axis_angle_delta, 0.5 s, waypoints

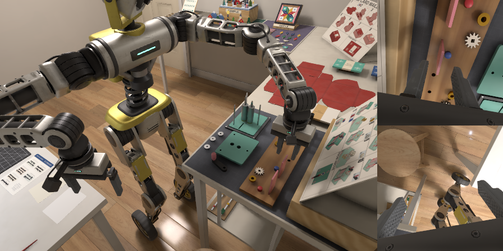R 300 -358 196, 0 0 -100, -79 -62 0, 110. L 581 145 124, 0 0 -100, -99 -12 0, 36. Base. Camera 763 -420 715, -57 50 -65, 71 70 -8

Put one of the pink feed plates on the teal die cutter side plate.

right position: 0.0 0.0 0.0
left position: 0.1 -0.2 -2.5; rotation: -0.48 -0.38 -0.80 0.6; gripper: 1.9
base: 0.0 0.0 0.0
